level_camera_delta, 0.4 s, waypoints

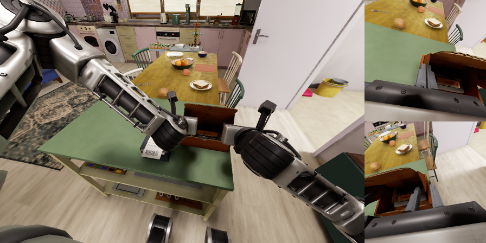R 181 299 287, 18 53 83, 98 1 -22, 25. L 7 316 353, 17 53 83, 98 -2 -19, 2. Base. Camera 430, 0 68 73, 100 0 0

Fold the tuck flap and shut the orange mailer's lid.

R508501501499491497548 L500501501499500500502 B500500500
